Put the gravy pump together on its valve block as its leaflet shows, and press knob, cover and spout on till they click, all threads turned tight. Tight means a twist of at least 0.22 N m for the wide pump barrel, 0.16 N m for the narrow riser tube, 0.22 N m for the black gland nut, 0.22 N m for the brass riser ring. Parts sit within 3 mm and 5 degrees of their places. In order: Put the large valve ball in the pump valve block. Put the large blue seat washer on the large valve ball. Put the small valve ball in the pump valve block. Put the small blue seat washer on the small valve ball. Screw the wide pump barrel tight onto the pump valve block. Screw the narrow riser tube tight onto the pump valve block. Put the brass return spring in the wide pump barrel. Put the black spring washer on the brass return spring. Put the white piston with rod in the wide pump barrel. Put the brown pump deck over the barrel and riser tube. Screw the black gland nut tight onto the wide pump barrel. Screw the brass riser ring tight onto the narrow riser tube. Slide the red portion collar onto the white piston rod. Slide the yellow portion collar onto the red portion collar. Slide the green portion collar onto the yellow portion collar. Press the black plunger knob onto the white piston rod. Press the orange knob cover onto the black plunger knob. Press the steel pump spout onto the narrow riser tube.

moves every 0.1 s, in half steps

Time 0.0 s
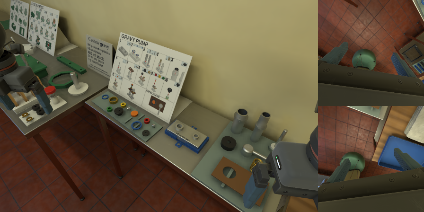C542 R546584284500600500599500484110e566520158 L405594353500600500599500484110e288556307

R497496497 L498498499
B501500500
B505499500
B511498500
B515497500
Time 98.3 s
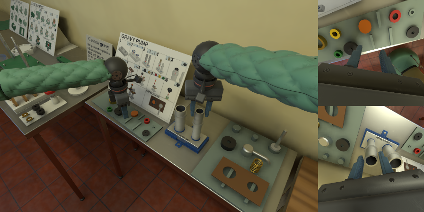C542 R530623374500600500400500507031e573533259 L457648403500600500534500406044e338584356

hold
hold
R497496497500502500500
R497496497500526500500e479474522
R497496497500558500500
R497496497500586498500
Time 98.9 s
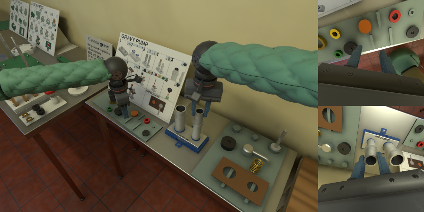C542 R530623374499600500402499521030e571528259 L457648403500600500534500406044e338584356

R497496497500602498500e475476525
R497496497500608500500
R497496497500608500500
R497496497500604500500
R497496497500600500500e483494525
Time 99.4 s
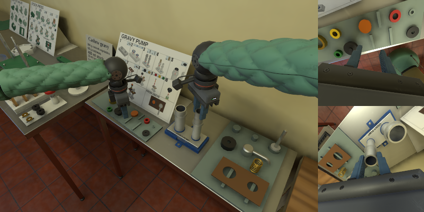C542 R530623374500600501471499596030e566520260 L457648403500600500534500406044e338584356

R498496499498598500500
R498496499498604500500
R497496497500608500500
R498496499500608498500
R498496499498608499500
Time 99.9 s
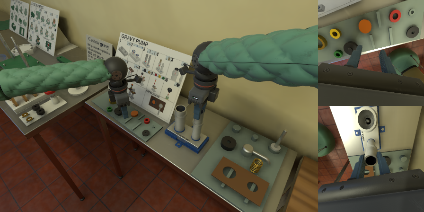C542 R530623374500600500565500576030e561513262 L457648403500600500534500406044e338584356

R498496499500608500500
R498496499500608500500e457468533
R498496499500612500500
R498496499498608499500
R498496499498610500500e446470540
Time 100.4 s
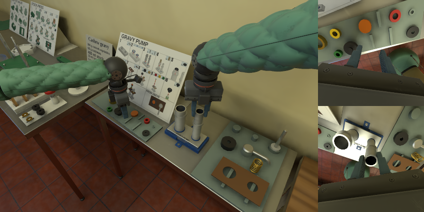C542 R530623374500600500598500482030e551502266 L457648403500600500534500406044e339584356

R498496499500608500500
R498494499500610498500e463486534
R498494499500606498500e486506526
R500494498500608500500e495514522
R500494498500604500500e506522517
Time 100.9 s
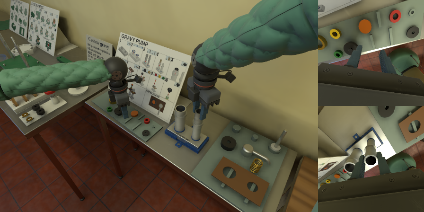C542 R530623374500600500534500406030e543495268 L457648403500600500534500406044e339584356

R498494499500592500500e529540509
R500494498500570500500e535544508
R500494498500536500500
Re504520517
R498496499500502498500
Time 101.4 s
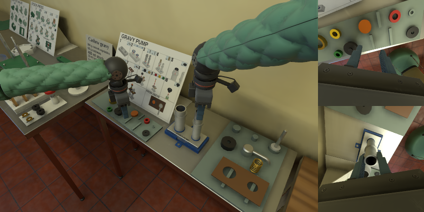C542 R530623374500600500485500401030e548499266 L457648403500600500534500406044e339584356

hold
hold
R497496497500516500500e508524517
R497496497500532500500e516532515
R498496499500536500500e518534514
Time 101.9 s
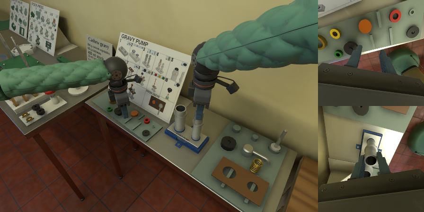C542 R530623374500600500477500403030e550501266 L457648403500600500534500406044e339584356

R498496499500534500500e516532515
R498496499500524500500
hold
hold
R498496499500502500510
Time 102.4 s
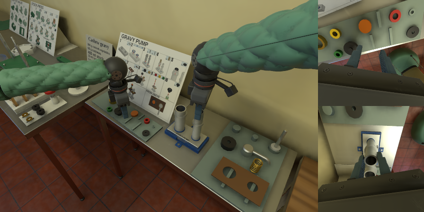C542 R530623374500600500459500409031e552503265 L457648403500600500534500406044e339584356

hold
hold
hold
hold
hold
R499474496500500500505e514524505
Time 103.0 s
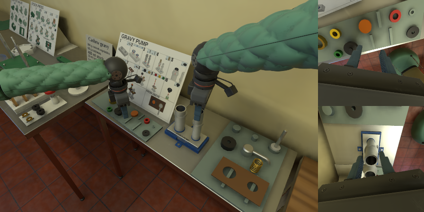C542 R530623374500600500458500409041e552503265 L457648403500600500534500406044e339584356

R502452493500498500500e532534488
R526436479500490500500e555546464
R551438463500478500500e558542451
R574476447500466500500e557546447
R582520439500458498500e554556452
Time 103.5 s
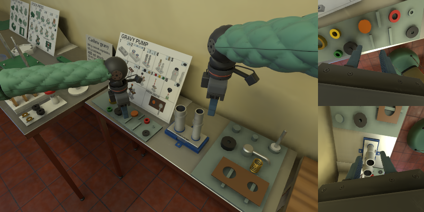C542 R538611369500600500469500405046e567511249 L457647403500600500534500406044e339584356

R584550438500456498500e553564456
R584560440500458500500e548564460
R582562441500464500500e542562461
R582562439500468500500
R579562442500470498500
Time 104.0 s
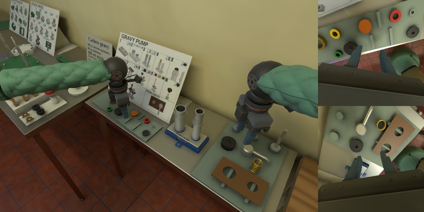C542 R562626352500600500507500400046e581528231 L457648403500600500534500406044e338584356

R573560445500468498500
R552550461500470498500
R531536476500476500500
R512518489500486500500
R502502493
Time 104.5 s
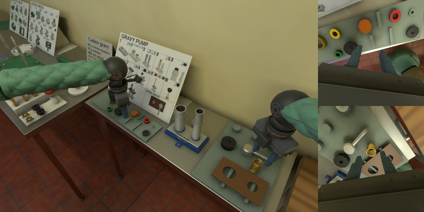C542 R577641342499600500533501406046e586539223 L457648403500600500534500406044e338584356

hold
hold
R498512499
R498528500
R498532500
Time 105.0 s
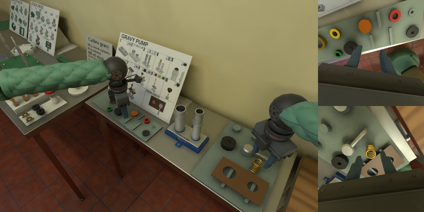C542 R577644342500600500534500406046e586539224 L457647403500600500534500406044e338584356

R498528499
R497516497
hold
hold
hold
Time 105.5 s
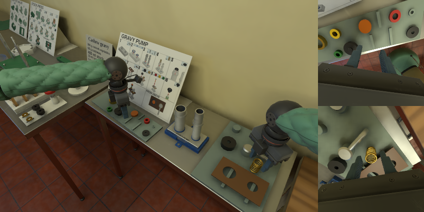C542 R577649342500600500534500406046e586540226 L457648403500600500534500406044e338584356

R498496499500500498481
hold
R498496499500500500500
R499494496
R499494496
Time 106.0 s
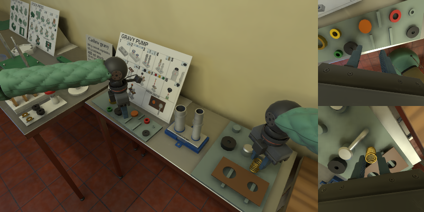C542 R577649342500600500534500406029e586540226 L457648403500600500534500406044e338584356

hold
R498496499500500500497
hold
hold
R497478497
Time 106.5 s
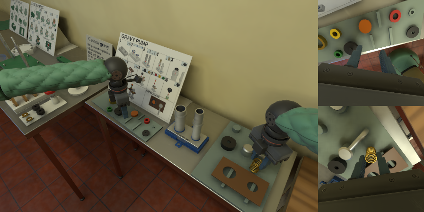C542 R577649342500600500534500406029e586540226 L457648403500600500534500406044e338584356

R499460496
R499444496
R497432497
R498412499
R496394499e493478498
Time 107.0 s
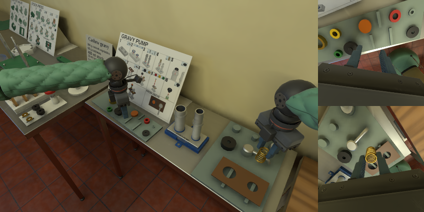C542 R577630342500600500534500406029e586536221 L457648403500600500534500406044e338584356

R487388505e489472507
R475392514
R452408532
R429430546
R415456556
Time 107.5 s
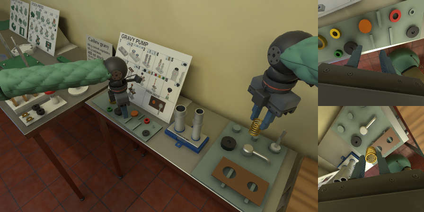C542 R567607349500600500534500406029e581525225 L457647403500600500534500406044e338585356

R410474561
R406482564
R406488562
R406490562
R406490562
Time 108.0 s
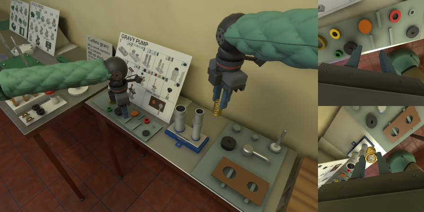C542 R540604369500600500533500406029e568513247 L457648403500600500534500406044e339584356

R406492564
R406496564e444498600
R413508558
R420522552
R450528533
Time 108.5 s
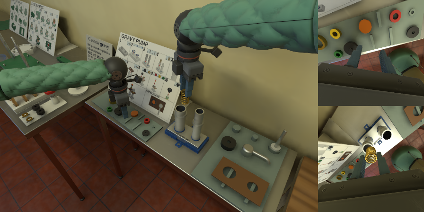C542 R517607385500600500534500406029e554509268 L457648403500600500534500406044e339584356

R475530514
R490518502
hold
hold
hold
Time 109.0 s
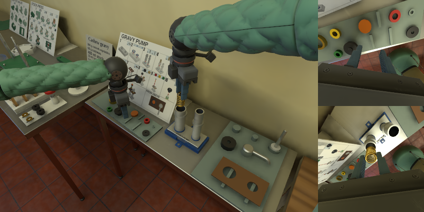C542 R515611386500600500534500406029e552510272 L457647403500600500534500406044e339584356

R498504499
R498514499
R498518499
R500516498
R500516498
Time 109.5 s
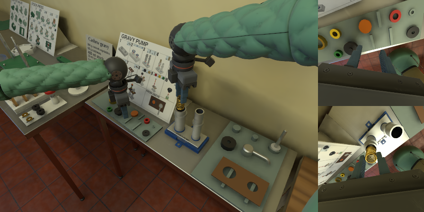C542 R515616387500600500534500406029e552512273 L457648403500600500534500406044e339584356

R498512499
R497506497
hold
R498496499
hold
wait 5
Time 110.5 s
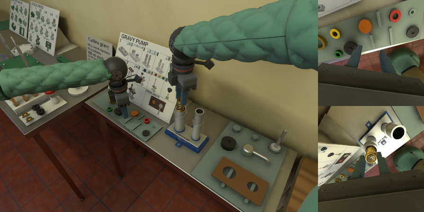C542 R515617387500600500534500406029e552513274 L457648403500600500534500406044e339584356

R500516498
R500534498
R498540499
R497532497
R497514497
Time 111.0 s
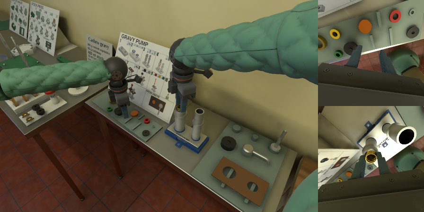C542 R515626387500600500534500406029e553516277 L457648403500600500534500406044e339584356

hold
hold
R498496499500498500510
hold
hold
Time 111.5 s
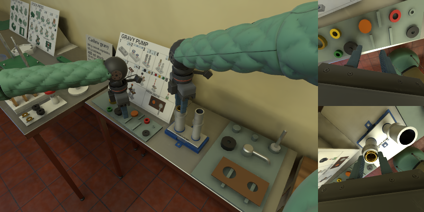C542 R515626387500600500534500406039e553516277 L457648403500600500534500406044e339584356

hold
hold
hold
R500476498 L511498487
R505454497 L527502475
R528432489500496500500 L549504455
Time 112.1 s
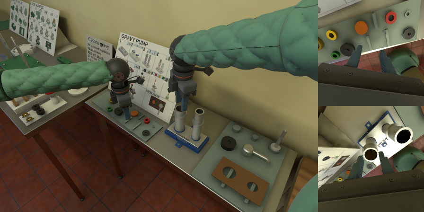C542 R515622387500600500534500406039e553515275 L460648401500600500534500406044e341585356

R559428480500490500500 L564506443
R588452472500486500500 L573508435e571512495
R605482468500482498500 L568508440
R612504469500480498500 L553506454
R606514470500480500500 L530504472
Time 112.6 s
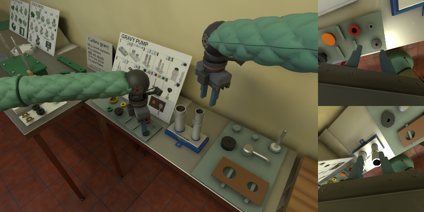C542 R537612380500600500546500411039e564517260 L477651386500600500534500406044e354587355

R609518467500480500500 L513500485
R609516467500482498500
R609516467500482498500
R609518467500480498500
R611520467500480500500
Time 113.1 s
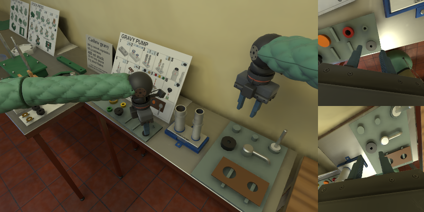C542 R571619371500600500563500423039e575528248 L480651384500600500534500406044e356587355

R607518468500482500500
R607518468500482498500
R602514469500482498500
R574510476500488498500
R552506483501492498500
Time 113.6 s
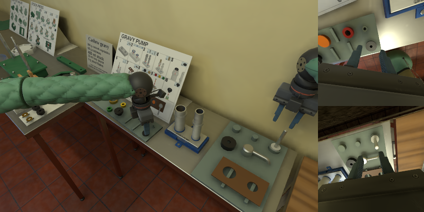C542 R599625363500600500575500434039e581536240 L480651384500600500534500406044e356587355

R523500492
R505496495500498500500
hold
hold
L500512498
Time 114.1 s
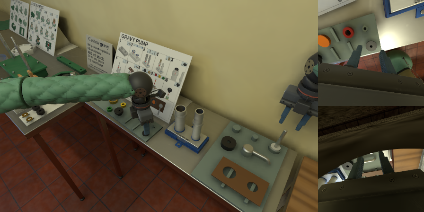C542 R602625362500600500577500436039e582537240 L480652384500600500534500406044e356587355

L502526500
L502534500
L500530498
L497516497
hold
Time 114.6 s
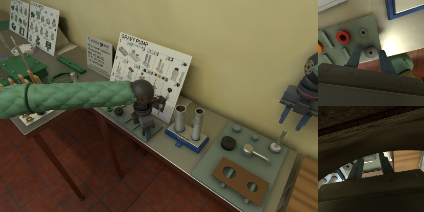C542 R602625362500600500576500436039e582537240 L480659384500600500534500406044e357592354

hold
hold
L498496499500500500484
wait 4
L498496499500500500497
hold
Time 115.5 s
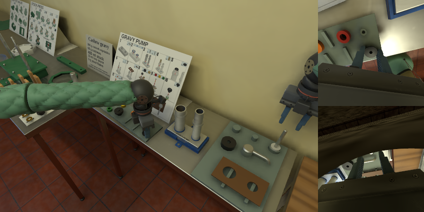C542 R602625362500600500576500436039e582537240 L480659384500600500534500406030e357592354

hold
L500478498e518492498
Re497512523 L500454498e518480500
L504424499e520472499
L512402499e531458499
L529392499
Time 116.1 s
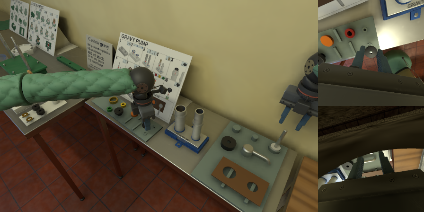C542 R602625362500600500576500436039e582538239 L481647384500600500534500406030e358583355

L543392500
L564408503
L586426506500502500500e615466472
L596456506e627478463
L598470505
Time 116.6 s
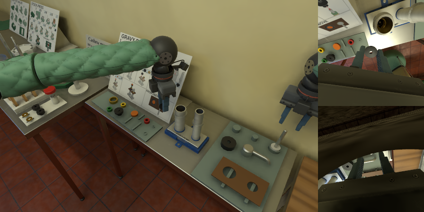C542 R603626362500600500576500436039e582538239 L502623386500600499533500406030e379571350

L579484503
L550492502
L521496501
hold
hold
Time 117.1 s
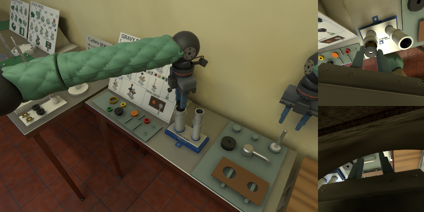C542 R602625362500600500577500436039e582538239 L515621387500600500533500406030e394571344

hold
hold
hold
hold
L497498497
hold
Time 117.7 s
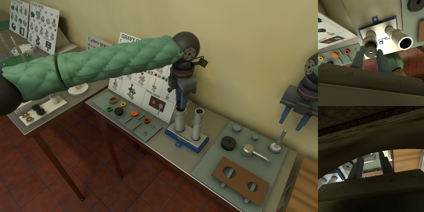C542 R602625362500600500576500436039e582538239 L515621386500600500533500406030e394571344

L498496499500502500500
hold
hold
L497508497
L497518497
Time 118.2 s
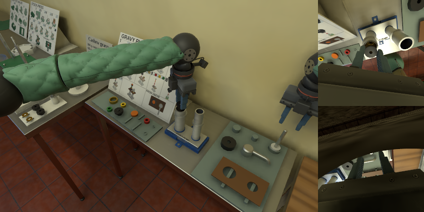C542 R602625362500600500576500436039e582538239 L515623386500600500532500405030e394571344

L495520497
L496518499
L498508499
hold
hold
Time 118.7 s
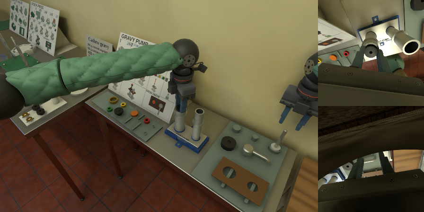C542 R602625362500600500576500436039e582538239 L515626386500600500532500405030e394574344

hold
hold
L498498499
hold
L496498499
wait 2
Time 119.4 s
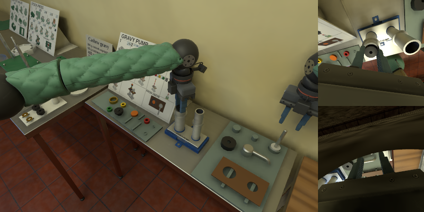C542 R602625362500600500576500436039e582538239 L514626387500600500532500405030e394574344

hold
L497496497500500500510
hold
hold
hold
hold
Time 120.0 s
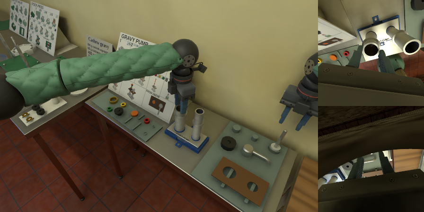C542 R602625362500600500576500436039e582538239 L514626386500600500532500405040e394574344

hold
hold
hold
L497494497
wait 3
R498510499500500500482 L496476499e524492488
R498524499 L487458505e512482491
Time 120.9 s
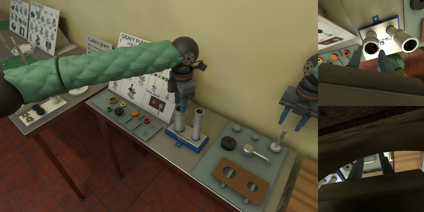C542 R602628363500600500577500436035e582538240 L514623387500600500532500405040e393572344

R499534496 L455462525e484488504
R497534497 L421482546500502498500
R497534497 L402508561
R496524499 L402526561500502500500
R499516496 L403538559e446528515
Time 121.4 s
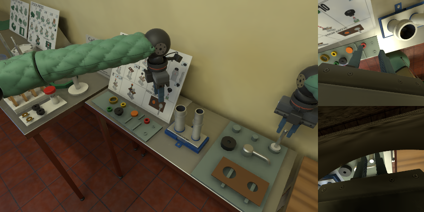C542 R602637362500600500577500436021e582542242 L492624401500600500531500405040e376572351

Re496512526 L403540557500502500500e448528515
L403538557500502500500e452530514
L401540559500502500500e453530509
L402542561500502500500
L402542561500502500500
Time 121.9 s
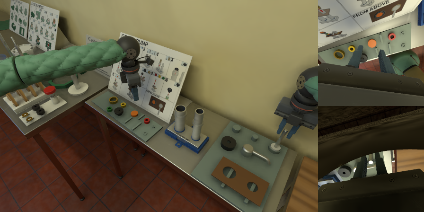C542 R603637362500600500576500436021e583542241 L466637418500600500529500404040e356578355

L403540559500504500500
L406538556e469528501
L406540556e473522500
L410536555500502500500
L431528539
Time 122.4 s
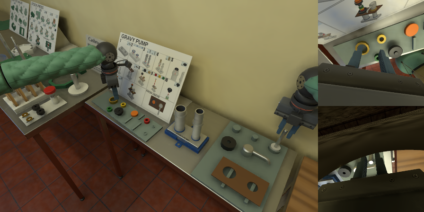C542 R603637362500600500576500436021e583542241 L441648434501600499527499404040e340584356

L451518528
L478506511
L492498502502500501500
hold
hold
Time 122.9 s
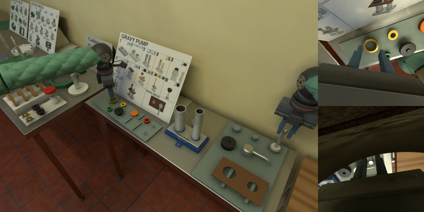C542 R603637362500600500576500436021e583542241 L437650437500600500527500404040e338586356

hold
hold
hold
R497494497
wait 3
R497494497500500498487
hold
